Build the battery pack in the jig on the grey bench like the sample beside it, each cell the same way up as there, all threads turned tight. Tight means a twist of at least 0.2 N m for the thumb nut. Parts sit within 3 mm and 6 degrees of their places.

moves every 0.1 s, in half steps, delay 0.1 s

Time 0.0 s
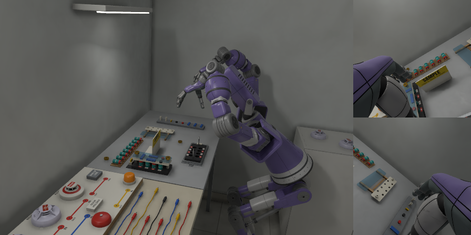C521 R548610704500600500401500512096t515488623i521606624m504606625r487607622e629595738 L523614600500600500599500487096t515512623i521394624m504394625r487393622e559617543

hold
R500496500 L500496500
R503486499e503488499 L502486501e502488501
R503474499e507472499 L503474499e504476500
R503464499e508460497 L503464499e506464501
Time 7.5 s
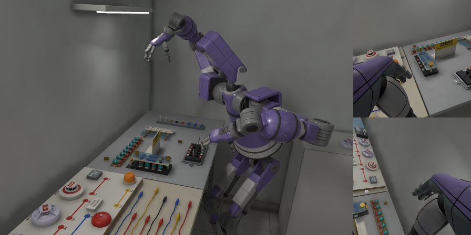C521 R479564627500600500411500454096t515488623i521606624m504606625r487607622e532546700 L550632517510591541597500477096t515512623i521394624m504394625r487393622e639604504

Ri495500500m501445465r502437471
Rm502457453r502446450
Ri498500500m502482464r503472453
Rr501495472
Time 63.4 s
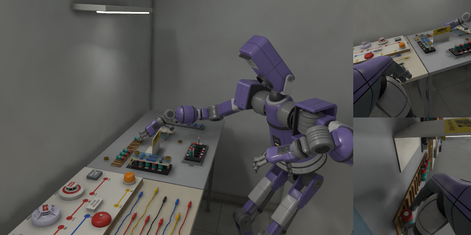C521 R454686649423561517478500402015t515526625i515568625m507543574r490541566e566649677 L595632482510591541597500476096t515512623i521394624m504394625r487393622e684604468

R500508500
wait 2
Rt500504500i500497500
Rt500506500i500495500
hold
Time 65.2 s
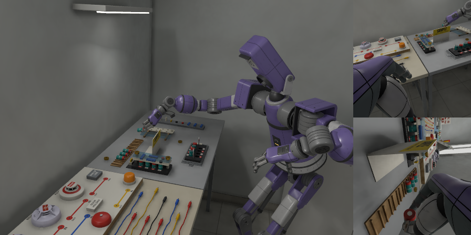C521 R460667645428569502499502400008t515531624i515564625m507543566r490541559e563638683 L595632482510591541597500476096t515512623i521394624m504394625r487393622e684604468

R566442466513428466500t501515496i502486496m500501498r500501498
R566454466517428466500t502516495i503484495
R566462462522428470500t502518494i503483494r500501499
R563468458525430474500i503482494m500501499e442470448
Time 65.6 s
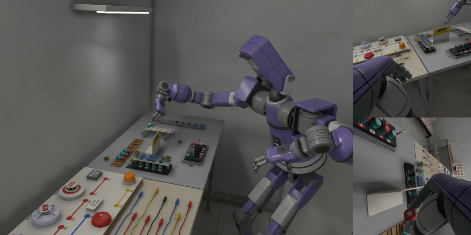C521 R474655637452585478549506413007t515532624i515564625m507544563r490542556e552629677 L595632482510591541597500476096t515512623i521394624m504394625r487393622e684604468

R557476462525438478500e456460462
R550482468525446483500e468460473
R547486469525448489500e476458480
R549490465526448492500e480448486
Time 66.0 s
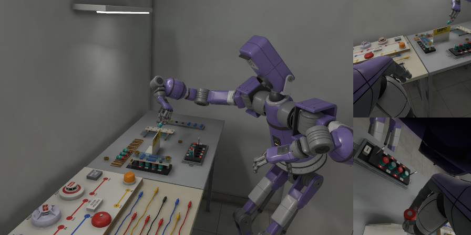C521 R488650630476595478583509446007t516532624i516563625m507545563r490543556e543622669 L595632482510591541597500476096t515512623i521394624m504394625r487393622e684605468

R551492464526448492500e486436492
R558496463528444495500e487434490
R564500461533438500500e486438483
R570504457536432503500e485448476
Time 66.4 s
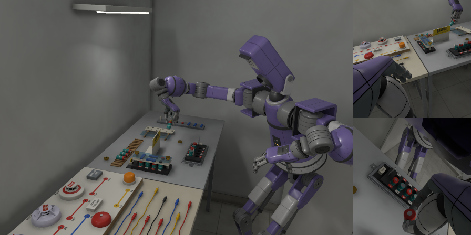C521 R499648623486599490598512484007t516532624i516563625m507545563r490543556e540610667 L595632482510591541597500476096t515512623i521394624m504394625r487393622e684604468

R570506457534434507500e485458471
R573512454532434512500e483460466
R573518456530434516500e483458459 Le500500500
R576526458529432519500e483454451
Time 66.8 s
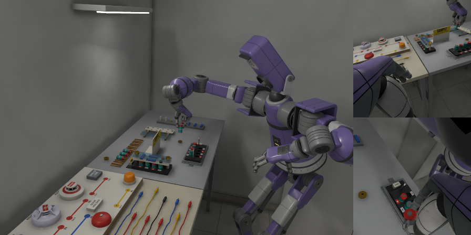C521 R514650614480598508592516536007t516532624i516563625m507545563r490543556e537600661 L595632482510591541597500476096t515512623i521394624m504394625r487393622e684604468

R574534457524434524500e481450439
R575552459519436526500e478464427
R571570464514440526500e473496413
R558580474511452520500e473526413
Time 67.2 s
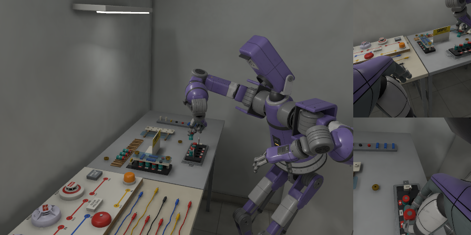C521 R529657606457590510560520577007t516532624i516563625m507545563r490543556e533590648 L595632482510591541597500476096t515512623i521394624m504394625r487393622e684605468

R532572484503474512500e481536439
R514558493500488504500
R507540499500496500500
R502518501
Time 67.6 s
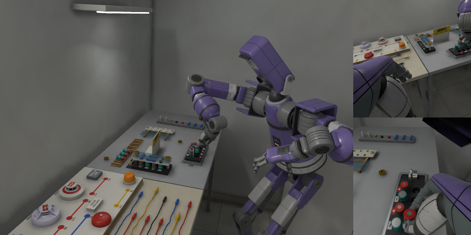C521 R537672602446584503538521590007t516532624i516563625m507545563r490543556e528597634 L595632482510591541597500476096t515512623i521394624m504394625r487393622e684605468

R500508500t501512496i502488496
Rt501507498i501493498
hold
hold
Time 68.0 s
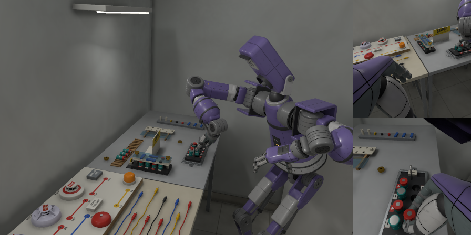C521 R537675602446584503537521590008t515531624i516564625m507545563r490543556e528598633 L595632482510591541597500476096t515512623i521394624m504394625r487393622e684605468

R500500500500500496500
R499504502500498491500
R499508502500496489500
R499508502
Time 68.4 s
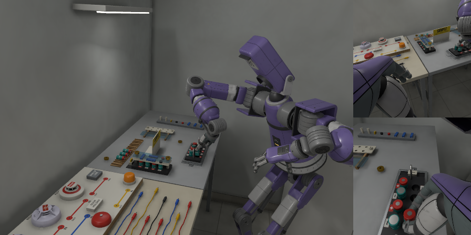C521 R537675602449586503537520591008t516531624i516564625m507545563r490543556e528598634 L595632482510591541597500476096t515512623i521394624m504394625r487393622e684605468

R499506502
R499506502
hold
R501504503
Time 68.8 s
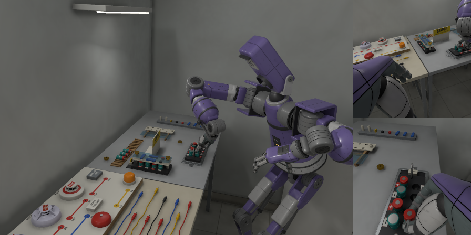C521 R537677602451587502537518591008t516531624i516564625m507545563r490543556e528599635 L595632482510591541597500476096t515512623i521394624m504394625r487393622e684605468

R501504503501500498500
R500504500503500499500
R501504498508500501500
R501504494518500504500
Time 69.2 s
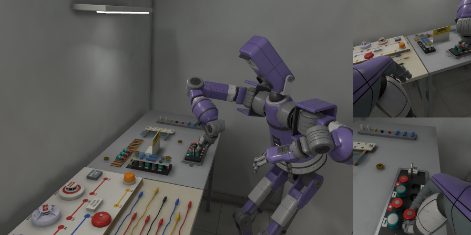C521 R537678602451587503537517591008t516531624i516564625m507545563r490543556e528600635 L595632482510591541597500476096t515512623i521394624m504394625r487393622e684605468

R500504489523500504500
R503506488525500503500
R502508490523500504500
R501508492516500503500
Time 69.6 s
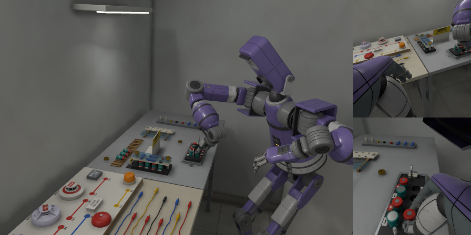C521 R537679601449585516537505593008t516531624i515564625m507545563r490543556e527602624 L595632482510591541597500476096t515512623i521394624m504394625r487393622e684605468

R501508494511500500500t499507498
R501508498
R500506500
hold
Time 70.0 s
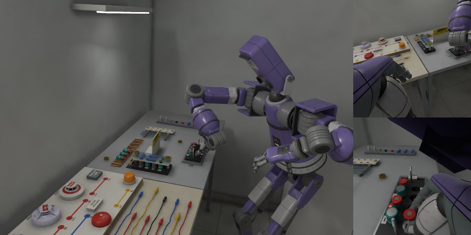C521 R537681600448582523537497593008t515531624i516564625m507545563r490543556e527605618 L595632482510591541597500476096t515512623i521394624m504394625r487393622e684605468

Rt500508498i501492498
R500502500t500510497i501490497
Rt501512496i502488496
Rt500507498i501493498
Rt500501500i500499500
Rt500499500i500501500
Rt500498500i500502500
Rt500498500i500502500
hold
R500496500t500499500m500500501
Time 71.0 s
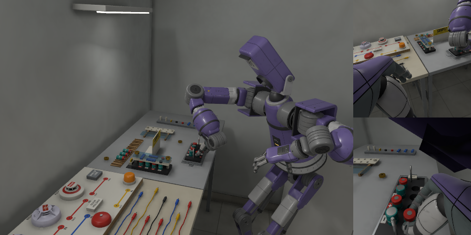C521 R537681600448583523537497593012t515529624i515566625m507545563r490543556e527605618 L595632482510591541597500476096t515512623i521394624m504394625r487393622e684605468

R500482500t500498500m500499505r500498505e502478496
R498470499i500501500m500499506r500497506e503458493
R500466500t500498500m499500506r500498508e504458495
R498462499502502496500m499501504r500499506e504460500
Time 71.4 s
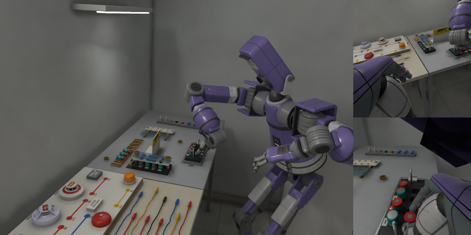C521 R537678600448582523537497593013t515527624i515567625m507544567r490541560e527601617 L595632482510591541597500476096t515512623i521394624m504394625r487393622e684605468

R493452497504508491500m499501503e503464512
R484438493506520483500m500500502e505458518 Le498500499
R471434487507538470500m500500502r500500501e509452515
R462438483507552461500m500500502e506472511
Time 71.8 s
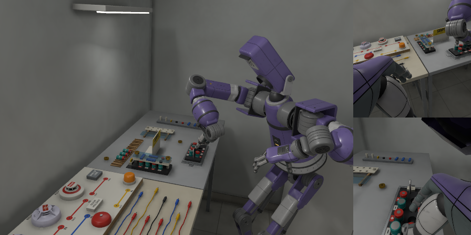C521 R536667599456585528543492590015t515526624i516568625m506545571r490540565e529592619 L595632482510591541597500476096t515512623i521394624m504394625r487393622e684605468

R452444480501564459500m500500502e501496513
R448454483499570464500e500500504
R447462485494574473500m500499501e504486491
R448468483495574487500m500499501e507480484
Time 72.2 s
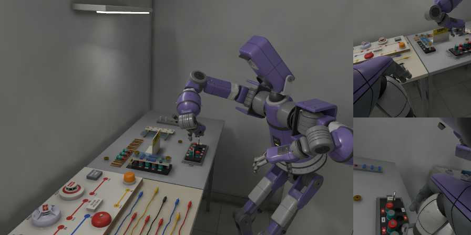C521 R528655596497591540572474564015t515526624i516568625m506544573r490540566e529589621 L595632482510591541597500476096t515512623i521394624m504394625r487393622e684605468

R449474481497572503500e504488486
R451480482502570514500m500500501e499502497
R455486482510566522500e493520510
R461492485517558525500e490530513
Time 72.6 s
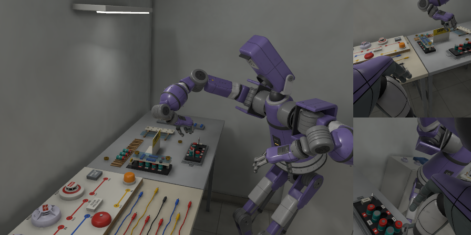C521 R518649592519593533595474518014t515526624i516568625m506543574r490540566e530587619 L595632482510591541597500476096t515512623i521394624m504394625r487393622e684605468

R465498484523550526500e493528506
R472504485527542523500e497524497
R481510489521528516500e497518492
R489510495513516510500
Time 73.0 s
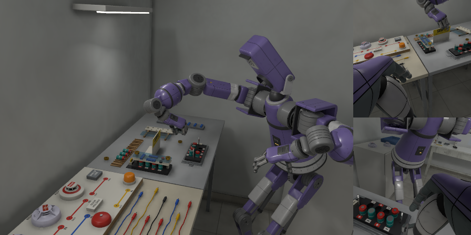C521 R511648588516590540597492478014t515526624i516568625m506544574r490540566e528593620 L595632482510591541597500476096t515512623i521394624m504394625r487393622e684605468

R496504498506508505500
hold
hold
hold
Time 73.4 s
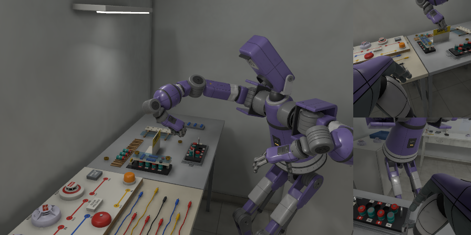C521 R509650588516588545595498470014t515526624i516568625m506544574r490540566e528594619 L595632482510591541597500476096t515512623i521394624m504394625r487393622e684605468

B503497500
B511491500
B520484500
R493504501 B528477500
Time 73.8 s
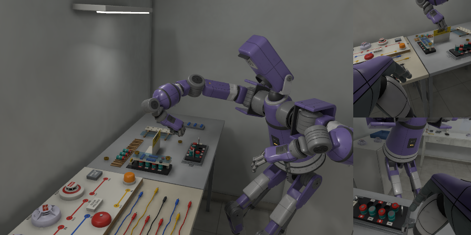C521 R507649589515588545595499470014t515526624i516568625m506544574r490540566e526594619 L592632483510591541597501476096t515512623i521394624m504394625r487393622e682605468

B534473500
B539469501
B541467501
B541466501
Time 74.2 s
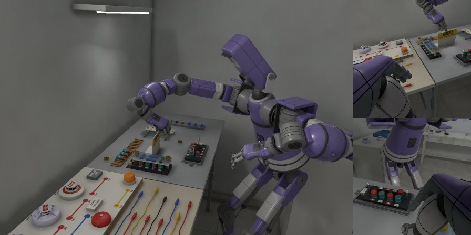C521 R487649593515588545595499470014t515526624i516568625m506544574r490540566e509594623 L573632487510591541597500476096t515512623i521394624m504394625r487393622e664605472

B541466500
B537470500
B531475500
B525480500
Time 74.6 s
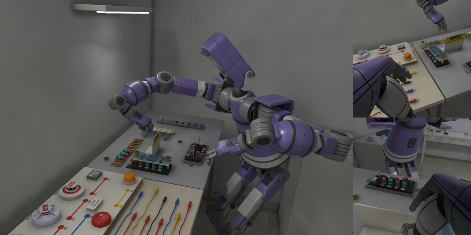C521 R466650598516588545595498470014t515526624i516568625m506544574r490540566e487594628 L551632492510591541597500476096t515512623i521394624m504394625r487393622e643605477

B516487500
B507494500
hold
hold
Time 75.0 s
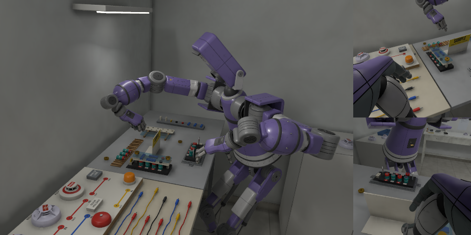C521 R458650599516588545595498470014t515526624i516568625m506544574r490540566e477594630 L544632494510591541597500476096t515512623i521394624m504394625r487393622e633605479

hold
hold
hold
hold
